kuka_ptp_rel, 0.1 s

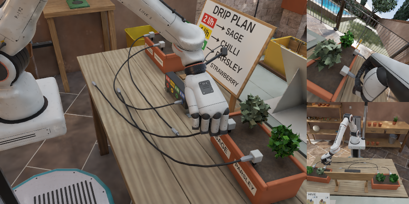R joints 20 30 100 -66 55 99, 610 -329 124, 10 -2 -100, -11 -99 1, 0, tips 25 57 155, 27 74 157, 9 62 99, -14 57 89, -30 57 80. Torso joints 518. Base. Camera 211 -817 683, 31 75 -59, 92 -38 0

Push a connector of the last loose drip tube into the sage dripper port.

PTP_REL {A1 -0.09, A2 0.41, A3 -0.62, A4 0.10, A5 0.23, A6 -0.24}
SET_middle({middle_x 0.1, middle_y 0.2, middle_z -1.6})
SET_ring({ring_x 0.0, ring_y 1.0, ring_z -1.1})
SET_little({little_x -0.5, little_y 0.5, little_z -1.3})
